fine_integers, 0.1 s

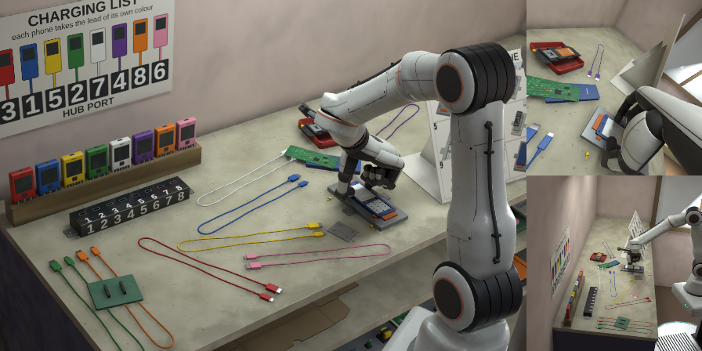R 427 -356 15, 2 0 -100, -35 -94 -1, 21, tips 24 37 154, 24 95 157, 9 64 91, -14 59 82, -31 59 74. Camera -144 1156 1139, 39 -72 -57, -85 -52 8
42739,-35617,1497,-30854,5583,-376,2140,2382,3688,15426,2439,9544,15679,878,6371,9132,-1446,5930,8180,-3088,5904,7442

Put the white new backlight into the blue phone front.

42631,-35617,1330,-30869,5615,-311,2041,2382,3686,15424,2436,9544,15678,880,6376,9126,-1470,5966,8155,-3031,5904,7445
